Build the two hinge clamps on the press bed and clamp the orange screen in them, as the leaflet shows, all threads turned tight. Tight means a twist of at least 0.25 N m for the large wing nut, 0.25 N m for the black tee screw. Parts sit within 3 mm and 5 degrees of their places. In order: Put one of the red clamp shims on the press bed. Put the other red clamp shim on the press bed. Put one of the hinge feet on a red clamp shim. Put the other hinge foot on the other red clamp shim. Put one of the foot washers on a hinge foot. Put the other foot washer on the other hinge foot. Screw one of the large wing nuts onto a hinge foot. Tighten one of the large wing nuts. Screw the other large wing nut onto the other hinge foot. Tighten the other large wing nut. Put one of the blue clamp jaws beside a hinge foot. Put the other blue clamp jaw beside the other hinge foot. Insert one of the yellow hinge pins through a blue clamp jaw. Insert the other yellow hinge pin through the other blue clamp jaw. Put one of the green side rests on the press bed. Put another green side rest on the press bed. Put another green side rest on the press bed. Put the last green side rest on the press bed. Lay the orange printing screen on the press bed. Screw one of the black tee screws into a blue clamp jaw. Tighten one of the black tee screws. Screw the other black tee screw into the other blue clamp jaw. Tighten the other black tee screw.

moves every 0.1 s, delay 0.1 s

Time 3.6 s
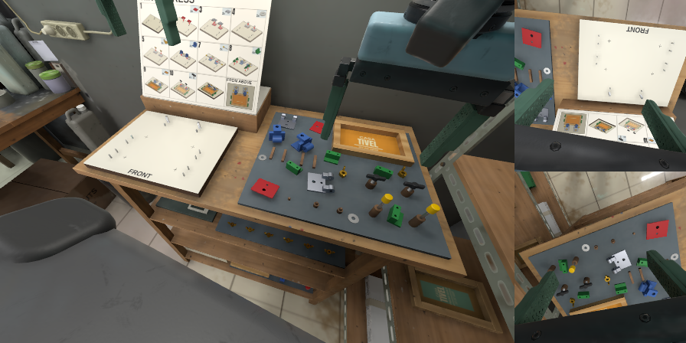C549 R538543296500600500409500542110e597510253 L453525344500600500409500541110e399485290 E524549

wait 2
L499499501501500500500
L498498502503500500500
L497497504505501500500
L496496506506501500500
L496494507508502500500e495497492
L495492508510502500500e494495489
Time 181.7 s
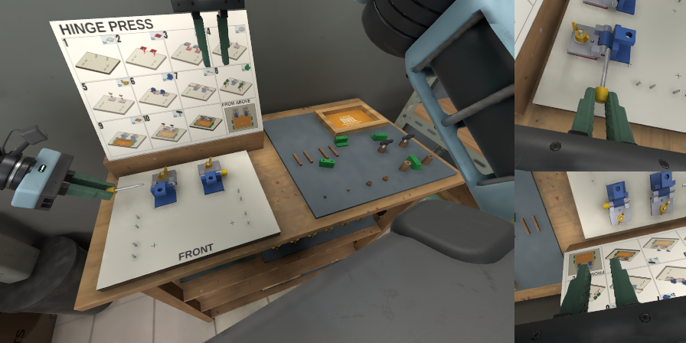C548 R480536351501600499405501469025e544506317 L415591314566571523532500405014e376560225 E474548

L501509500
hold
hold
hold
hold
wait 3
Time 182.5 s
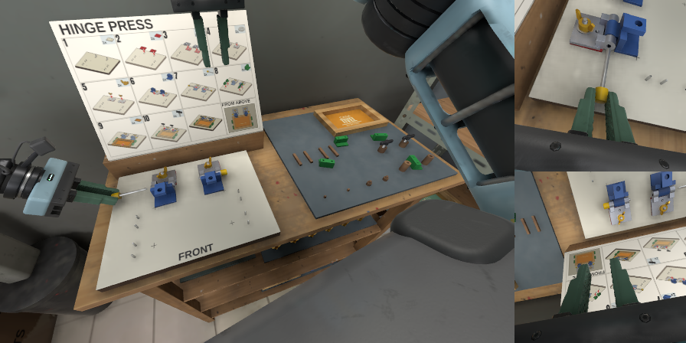C548 R480536351501600499405501469025e543506317 L415596315567570524534500406014e376562224 E474548

L501500501
L502502501
L503503501
L504504501
L504503502
L504501502
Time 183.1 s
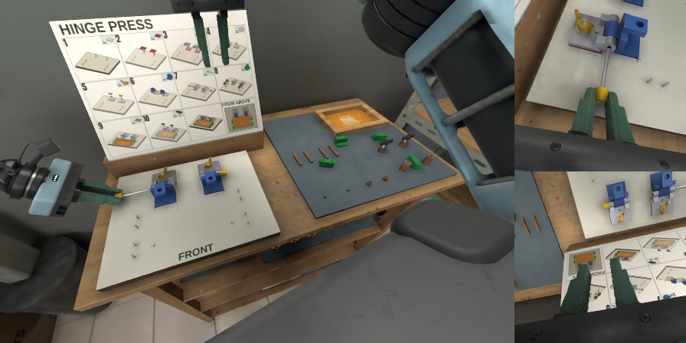C548 R480536351501600499405501469025e543506317 L416597315567570524534500406014e376563225 E474548

L504500501
L505500501
L505500502
L505500502
L505500502
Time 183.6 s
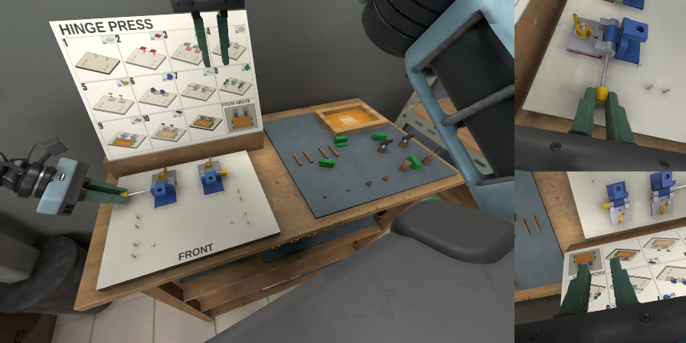C548 R480536351501600499405501469025e543506317 L419597316567571524534500406014e377563226 E474548

L506500502
L506500502
L505500502
L505500502
L505499502
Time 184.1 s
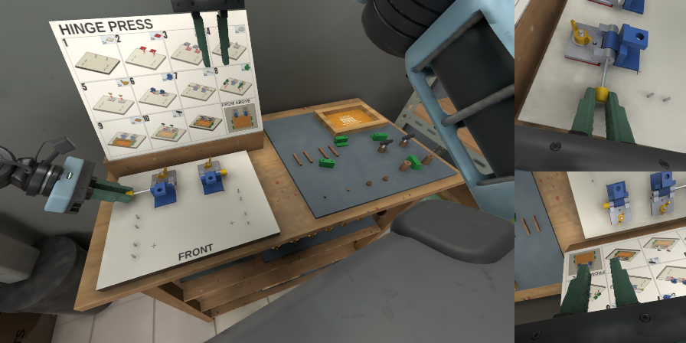C548 R480536351501600499405501469025e543506317 L422597317567570524534500406014e378564227 E474548

L505499502
L505500502
L505500502
L505500502
L505500502
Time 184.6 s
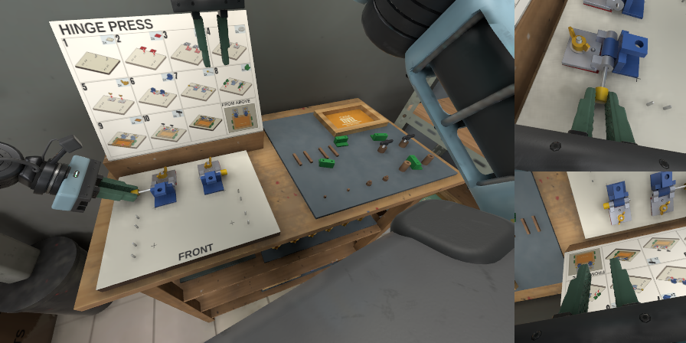C548 R480536351501600499405501469025e543506317 L424597318567570524534500406014e378564228 E474548

L505500502
L505500502
L505500502
L505500502
L505499502
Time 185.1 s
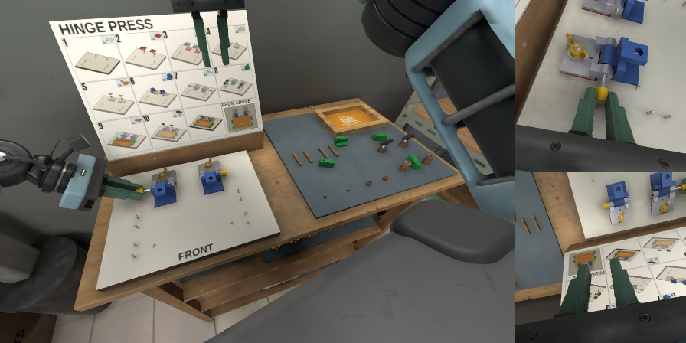C548 R480536351501600499405501469025e543506317 L427597319567570524533500406014e379564230 E474548

L505499502
L505500502
L505500502
L505500502
L506500502
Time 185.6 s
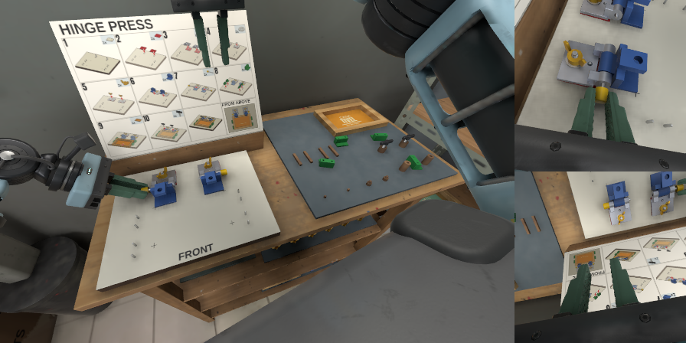C548 R480536351501600499405501469025e543506317 L430597320567570524534500406014e380564231 E474548

L506500502
L504500501
hold
hold
L500500500500500500500
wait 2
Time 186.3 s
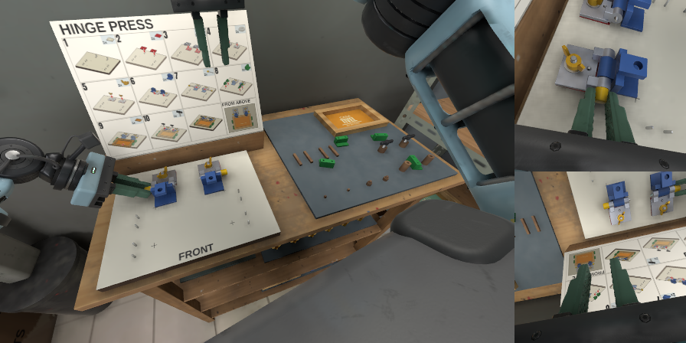C548 R480536351501600499405501469025e544506317 L431597320567571524534500406014e381564232 E474548

hold
L501500500500500500511
hold
hold
hold
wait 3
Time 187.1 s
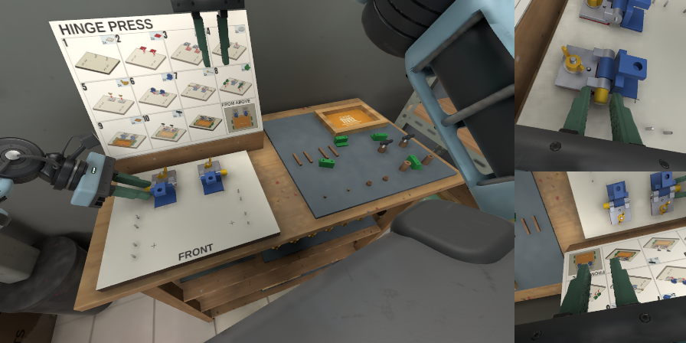C548 R480536351501600499405501469025e543506317 L431597320567571524534500406025e381564232 E474548

hold
L498500500
L498501499500501500500
hold
L500500500
hold
L500499500
R508502500500503500500 L498488499
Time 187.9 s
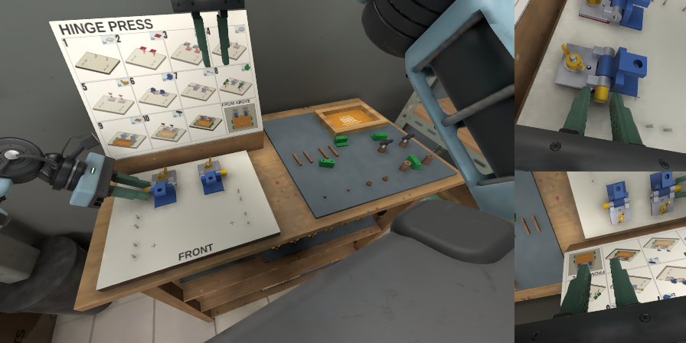C548 R480536351501600499405501469025e543506317 L431597320567571524533500406025e381564232 E474548

R518505500500507500503 L495475498
R534509500500513500500 L494472494500502502500
R547513499500519500505 L495479488499505504500
R556518499500523500500 L491478477498510508500
R559521499500524500503 L485473465497516512500
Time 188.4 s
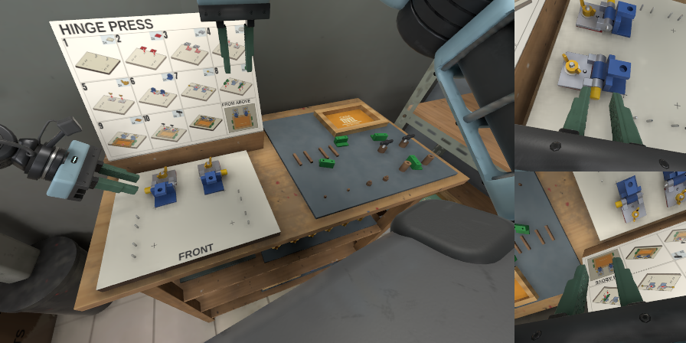C548 R494540351501600500401501487031e559507320 L429587317565573521530501405025e379559231 E474548

R560524499500524500500e561512496 L480468456497520515500
R560525499499524500504e559513491 L478468451498522516500
R559525499499524500500 L477467450499523517500
R559525499500524500503 L477468450501523518500
R559525499500523500500 L476467451502523518500e490469476
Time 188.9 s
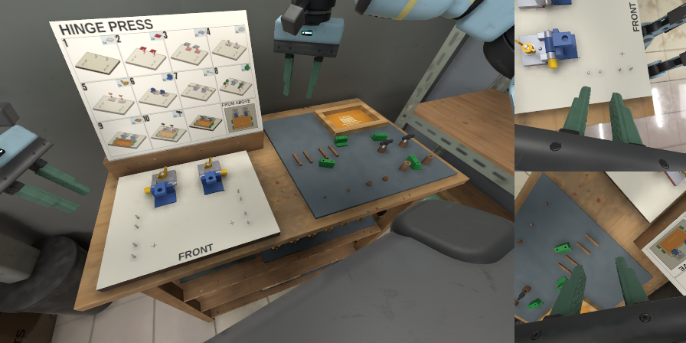C548 R525553350501600499405501531038e592515317 L419572295547588499495501400025e373546224 E474548

R559525498499523500503 L475467452503523518500e490460469
R560525499499524499500 L475467453505523517500e493456463
R560525499500524499503e541523473 L477469454506522516500e494462457
R559525499500524500500 L479473458506520514500e496474459
R558524499500524500503 L482479465506518511500e498482463
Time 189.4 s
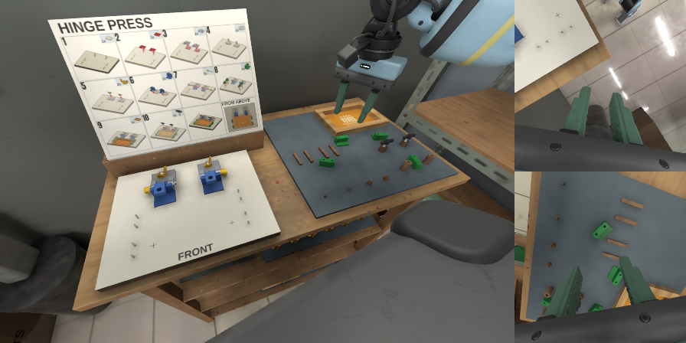C548 R557566349501600499428501569047e617527305 L406554269514599494455501411025e369526206 E474548

R559526499500524499500 L486488475504513508500e499491473
R559525500500523499500 L491493485503508505500
R557525500500523500500 L496497493501504503500
R555525499500522500503 L498499497
R549523499500520499500
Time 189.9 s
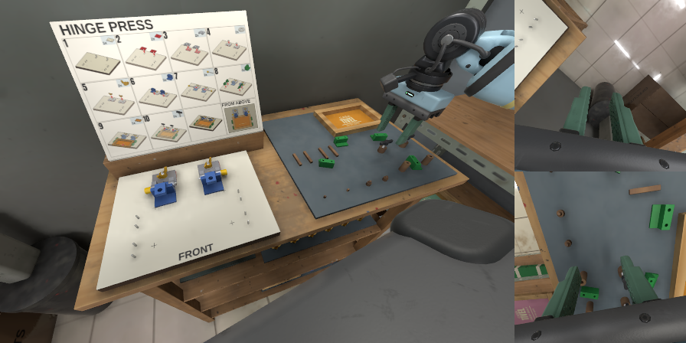C548 R589580349500600499465501594050e633540289 L400548257500600501438500422025e368523193 E474548

R542521499500517499500
R535519500500514499500
R531518500500512500500
R524514500500509500500e503509490
R517509499500507499500
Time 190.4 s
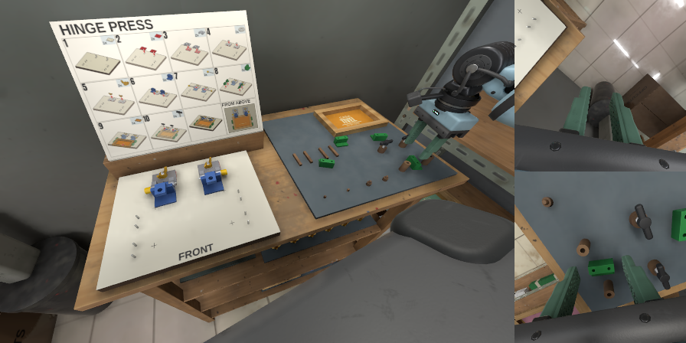C548 R611591348500600499495501600053e638546278 L400548257500600500437500422025e368523193 E474548

R508504500
L500500500
hold
R500500500
hold
R500503500
R499506500501500501500
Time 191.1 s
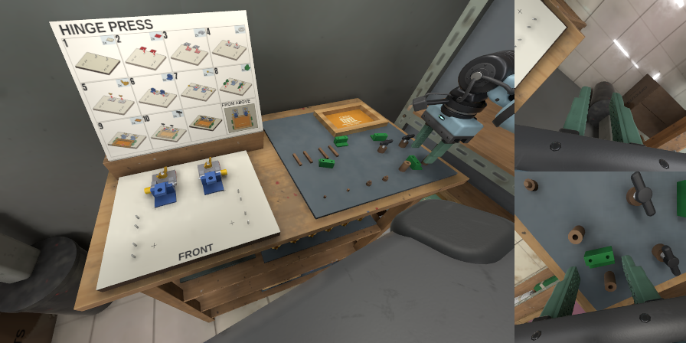C548 R615594348501600499501501600053e639548277 L400548257500600500437500422025e368523193 E474548

R499510500
R499513499
R500513500
R500512500
R500509500
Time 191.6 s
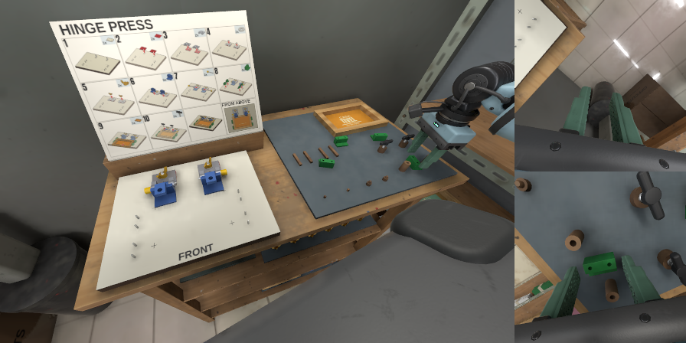C548 R615599348500600500501500600053e639549276 L400548257500600500437500422025e368523193 E474548

R500505500
R500503500
hold
hold
hold
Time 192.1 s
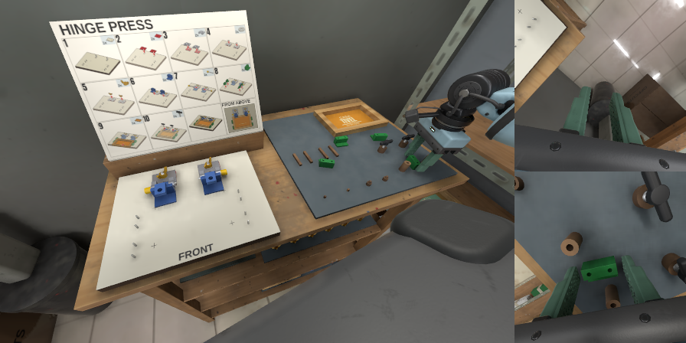C548 R615602348500600500501500600053e639549276 L400548257500600500437500422025e368523193 E474548

R500500500500500500460
R500500500500500500460
R500500500500500500460
R500500500500500500490
R500500500500500500490
R500500500500500500490
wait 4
R500492500
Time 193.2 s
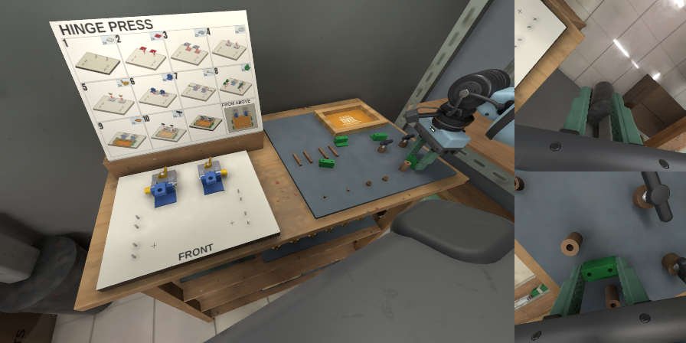C548 R615602348500600500501500600039e639549276 L400548257500600500437500422025e368523193 E474548

R500485500
R500483500
R499484499
R494480498
R487477496
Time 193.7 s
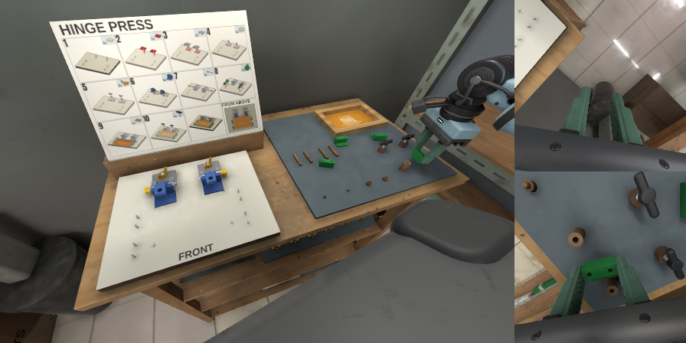C548 R615595348500600500501500600039e639548276 L400548257500600500437500422025e368523193 E474548

R472481490500499499500
R458488485499498499500
R448494481499497500500
R443498479499497501500
R442499479500497501500
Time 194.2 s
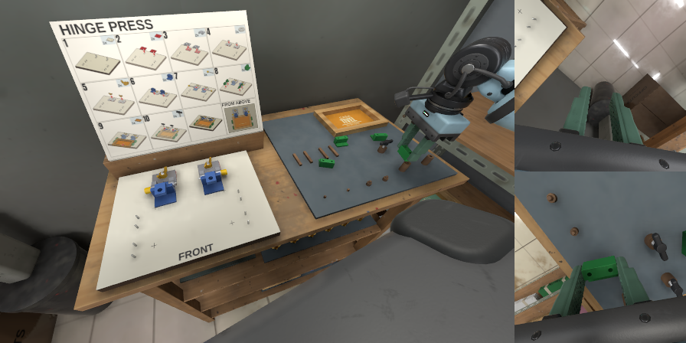C548 R595587341501600500498500600039e638546279 L400548257500600500437500422025e368523193 E474548

R442498479500497501500
R441498479500496501500
R440498479500496500500
R441499479499497500500
R441499478499497501500e470481535
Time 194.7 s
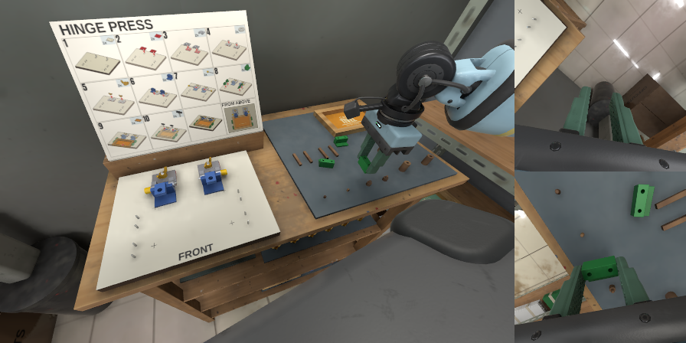C548 R563586329502600500491500600039e631540291 L400548257500600500437500422025e368523194 E474548

R441498479500497501500e465478536
R441497479500497501500e458479537
R441498479500497501500e454480535
R441498479500497501500e448481533
R441498479500497500500e444481530
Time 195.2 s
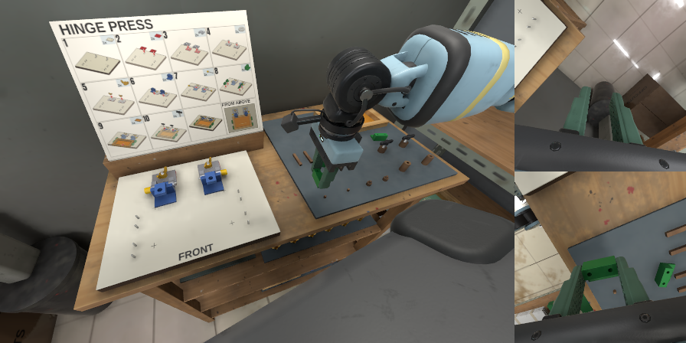C548 R532585318501600500486500599039e611529311 L400548257500600500437500422025e368522193 E474548

R440498479499497501500e439485526
R440498479500497501500e438488521
R441498479500497501500e437488515
R441498479500497500500e436490510
R440498479500497501500e434492504
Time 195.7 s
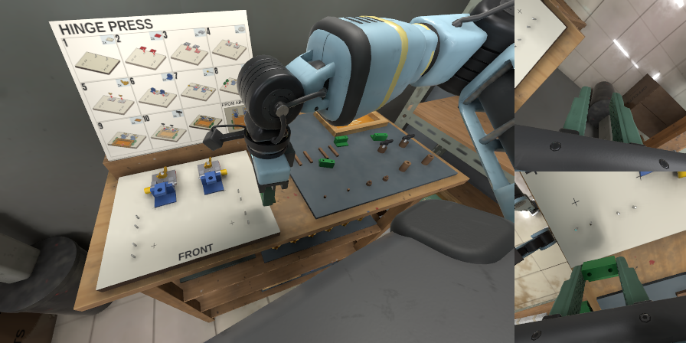C548 R501584307501600500480500598039e578521323 L400548257500600500437500422025e368522193 E474548

R441498479500497501500e436495499
R441498479500497501500e437497494
R441498479500497501500e439500490
R441498479500497501500e440500485
R441498479500497501500e441501480
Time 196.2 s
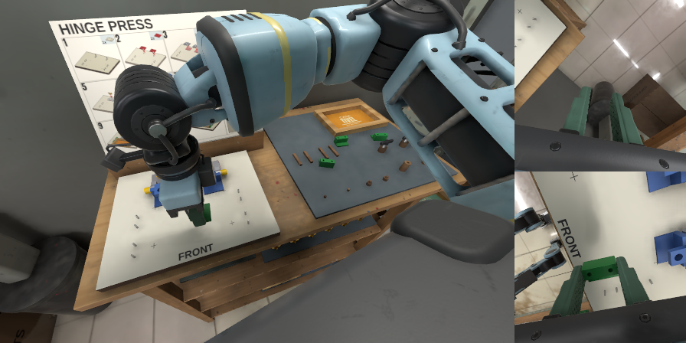C548 R469583296501600500475500597039e543518322 L400548257500600500437500422025e368522194 E474548

R442498480500496501500
R447502481
R454506484500498500500
R469514490501498501500
R483521496
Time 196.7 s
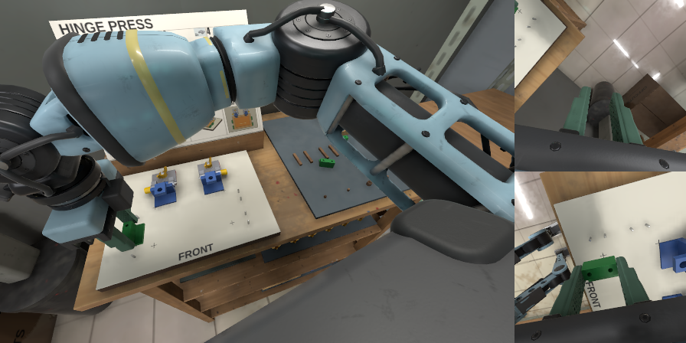C548 R441584285502600500470501595039e515521310 L400548257500600500437500422025e368522194 E474548

R493521500500499501500
R498515501
R500508501500500500500
hold
hold
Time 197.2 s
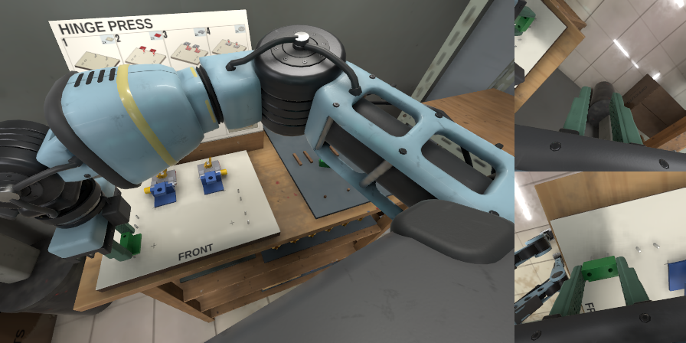C548 R439592285501600500469500595039e511526308 L400548257500600500437500422025e368522193 E474548

hold
R500500500
R500502500
R499504500
R499504501
R500504501
R500505500
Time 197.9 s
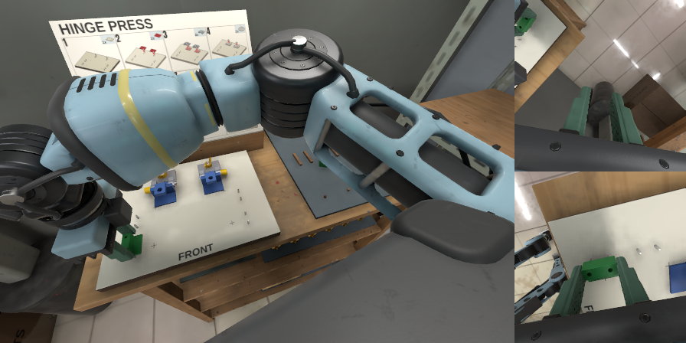C548 R438594285501600500469500595039e510527308 L400548257500600500437500422025e368522193 E474548

R500506500
R500505500
R500506501
R500506501
R500506501
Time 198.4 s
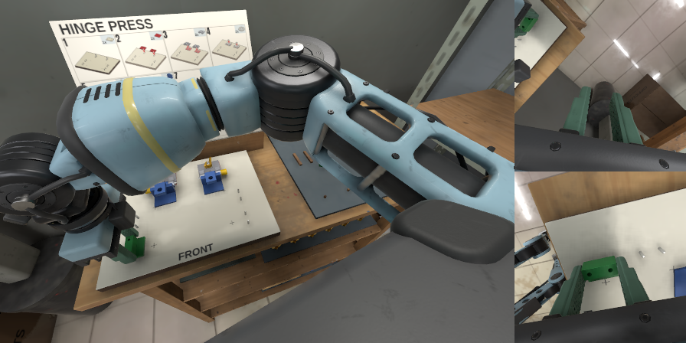C548 R439597285501600500469500595039e510529308 L400548257500600500437500422025e368522194 E474548

R500504501
R500503501
hold
hold
hold
R500500501500500500510
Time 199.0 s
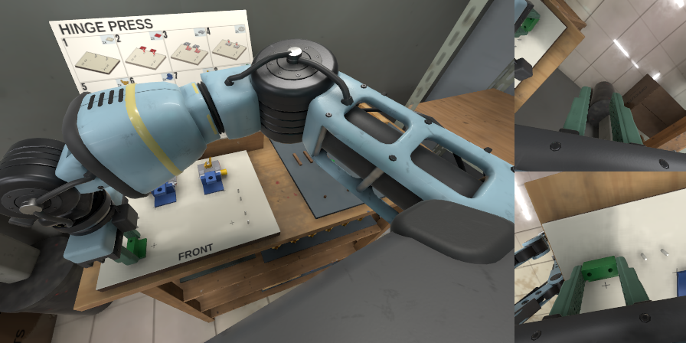C548 R439598285501600500469500595039e510530308 L400548257500600500437500422025e368522194 E474548

hold
hold
hold
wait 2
R500488499
R501477500
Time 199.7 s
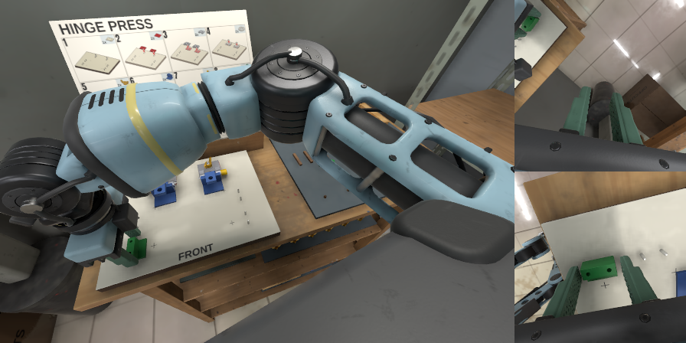C548 R439598285501600500469500595049e510530308 L400548257500600500437500422025e368522193 E474548

R507479504500501500500
R516488509500503500497
R530490518500504500500e528489517
R542489524500505500497e541486522
R550491528500506500500e550490524
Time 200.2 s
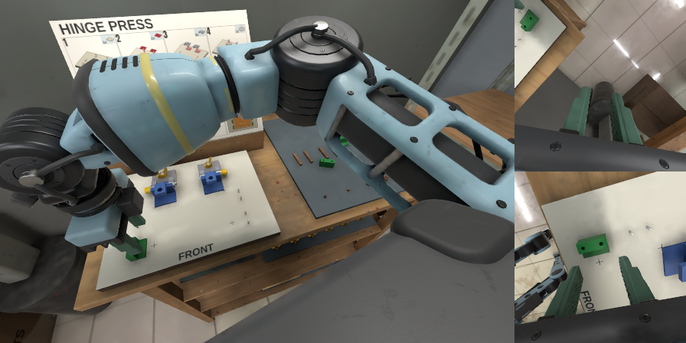C548 R446589289500600500473500596046e518524313 L400548257500600500437500422025e368522193 E474548

R554495530500507499500e554493522
R555499531500507499500e557496519
R555500530500507499495e559498515
R556501531499507499500e560502511
R555501531500507499497e559501506
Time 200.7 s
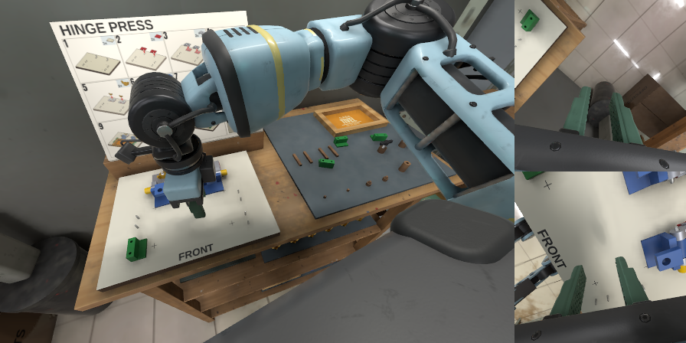C548 R474587305500600500484500599038e547521323 L400548257500600500437500422025e368523193 E474548

R555501531500507500500
R555501530500507500500
R556502531500507499500
R554501531500507499495e554506489
R554501531500507499500e553505485
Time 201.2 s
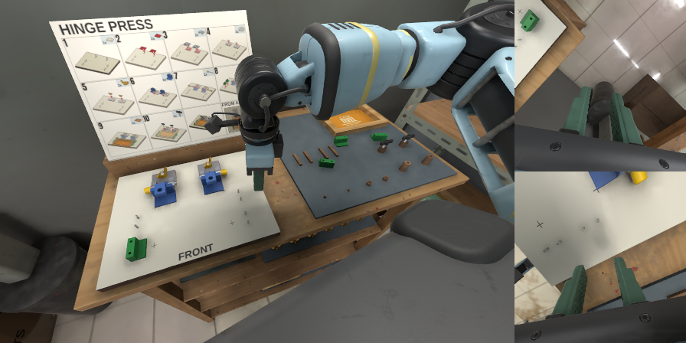C548 R503588321500600500497500600035e579524324 L400548257500600500437500422025e368523193 E474548

R554500530500507500500
R554501530500507500500
R552502529500506499497
R546505526500505499500
R540508523500505499500e525509485
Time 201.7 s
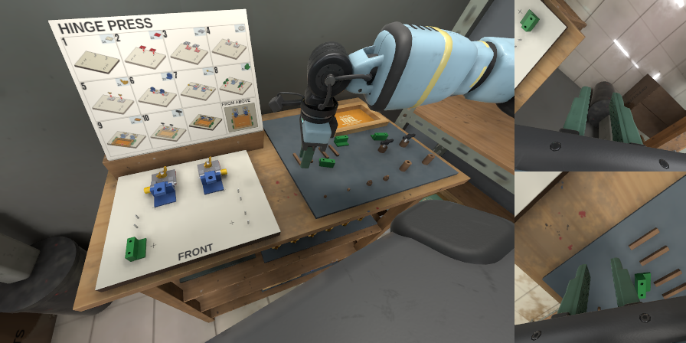C548 R532588337500600499510501599027e605529314 L400547257500600500437500422025e368522193 E474548

R534510520500505500500e519505487
R529510516501504500500
R521508511
R514506507500502499500
R506503504
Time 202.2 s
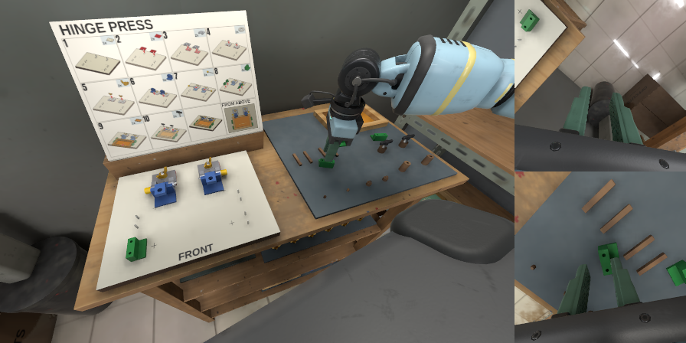C548 R550593346500600500517500599027e615533308 L400548257500600500437500422025e368523193 E474548

hold
R500500500
hold
hold
R500503500
R499507500
